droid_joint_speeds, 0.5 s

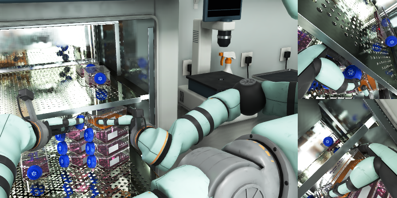R joints 101 -8 -83 78 43 -123 -126, 465 262 1121, 72 69 0, 69 -72 0, 81, tips 13 0 106, 18 96 100, 4 97 101. L joints -6 80 20 110 142 -51 79, 454 345 1124, 18 -98 -7, -85 -19 50, 16, tips 13 -20 104, 13 -60 105, 6 -38 53. Torso joints 253. Camera -210 462 1416, 85 -40 -34, -43 -90 -2

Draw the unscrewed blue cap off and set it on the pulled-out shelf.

[0.00, 0.00, 0.00, 0.00, 0.00, 0.01, 0.00, 0.14, 0.000, 0.000, 0.000, 0.000, 0.000, 0.000, 0.000, 0.000, 0.000, -0.55, -0.07, 0.51, 0.22, -0.39, -0.16, -0.10, 0.99, 0.000, 0.000, 0.000, 0.000, 0.000, 0.000, 0.000, 0.000, 0.000, 0.000]
